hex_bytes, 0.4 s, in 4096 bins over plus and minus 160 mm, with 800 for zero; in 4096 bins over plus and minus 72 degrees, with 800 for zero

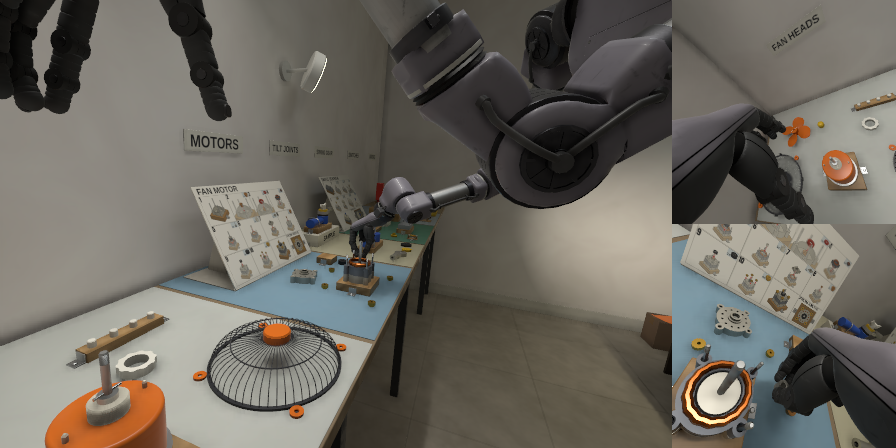R 91 280 944, 0 100 0, -76 0 65, 7, tips 15 36 124, 21 57 125, 5 60 125, -12 42 56, -28 39 52. L -145 -34 236, 0 100 0, 100 0 4, 96, tips 15 12 123, 26 -105 124, 5 -106 125, -16 -106 122, -40 -102 103. Base. Camera 360, 1 20 98, 100 -5 0

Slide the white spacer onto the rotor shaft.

97F6BC4A280480079EFFF800800800800800800800800800800800800800800800800800800800800800000800800800800800800800800800800800800800800800800800800
